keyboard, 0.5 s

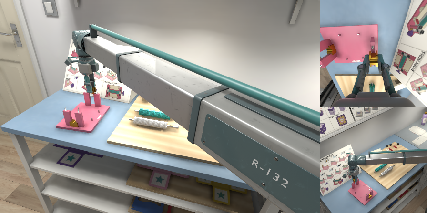R -311 416 828, 1 100 1, 17 -1 99, 20. Base. Camera 529, 3 52 85, 100 -5 0

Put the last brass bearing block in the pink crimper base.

> f7 x20
